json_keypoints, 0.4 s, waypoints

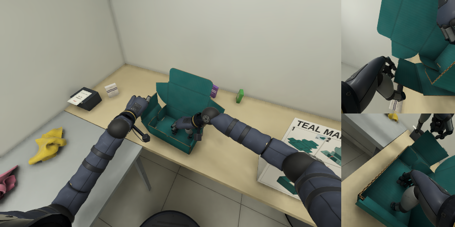R 525 -7 17, 2 1 -100, 31 95 1, 59, tips 11 9 123, 20 83 125, 4 82 125, -13 83 121, -27 85 109. L 584 197 144, 66 23 -72, -71 49 -50, 29, tips 16 -17 107, 16 -77 107, 6 -43 75, -10 -40 66, -22 -39 60. Base. Head 6 49. Camera 121 8 644, 66 7 -75, 10 -99 0
{"right": {"points": [523.0, -7.9, 136.6, 512.9, -44.7, 16.2, 537.0, 30.2, 17.0], "thumb": [10.9, 9.2, 123.3], "index": [19.6, 83.2, 124.9], "middle": [3.7, 82.5, 124.8], "ring": [-12.5, 83.1, 121.4], "little": [-27.4, 85.2, 109.4]}, "left": {"points": [505.2, 169.9, 230.3, 566.8, 209.1, 132.0, 601.5, 185.3, 156.3], "thumb": [15.7, -16.8, 106.6], "index": [16.1, -77.3, 107.4], "middle": [6.2, -43.4, 74.6], "ring": [-9.6, -40.3, 66.4], "little": [-21.5, -39.0, 60.0]}, "base": [0.0, 0.0, 0.000], "head": [0.105, 0.855]}

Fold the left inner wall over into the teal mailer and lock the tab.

{"right": {"points": [520.8, -11.1, 113.6, 508.8, -46.9, -6.5, 531.7, 25.3, -6.4], "thumb": [15.4, 11.3, 124.3], "index": [21.0, 82.1, 125.5], "middle": [3.9, 82.5, 125.4], "ring": [-12.5, 82.9, 121.3], "little": [-27.3, 85.4, 109.3]}, "left": {"points": [523.5, 222.5, 218.0, 579.4, 245.3, 111.6, 613.9, 222.1, 135.6], "thumb": [19.5, -16.9, 106.5], "index": [16.1, -77.0, 107.6], "middle": [6.3, -43.4, 74.7], "ring": [-9.7, -40.3, 66.5], "little": [-21.4, -39.0, 60.1]}, "head": [0.102, 0.853]}
